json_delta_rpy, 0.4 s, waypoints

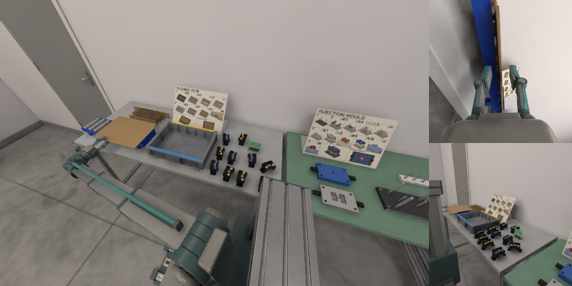R 923 -388 75, 0 -100 0, 0 0 100, 36. Base. Camera -19 93 799, 23 -67 -70, -95 -32 0

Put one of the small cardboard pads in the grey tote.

{"arm": {"position": {"x": 0.3, "y": -4.1, "z": 0.0}, "rotation": {"roll": 0.0, "pitch": 0.0, "yaw": 0.5}, "grip": 0.00}, "base": {"forward": 0.2, "left": 0.0, "turn_left": 0.0}}
